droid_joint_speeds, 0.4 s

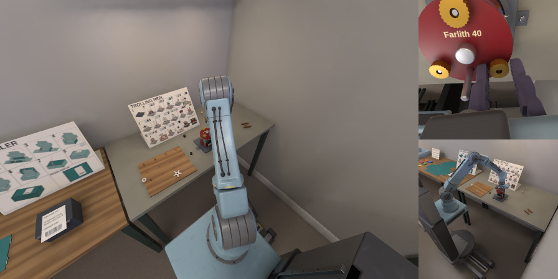R joints 26 43 -8 92 -6 54 -62, 537 -297 915, 0 0 -100, 17 -98 0, 25. Torso joints 521. Base. Camera 5 135 1512, 57 -44 -70, -61 -79 0

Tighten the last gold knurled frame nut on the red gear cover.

[0.41, -0.01, 0.58, 0.03, -0.54, -0.02, -1.73, 0.66, 0.000, 0.000, 0.000, 0.000]
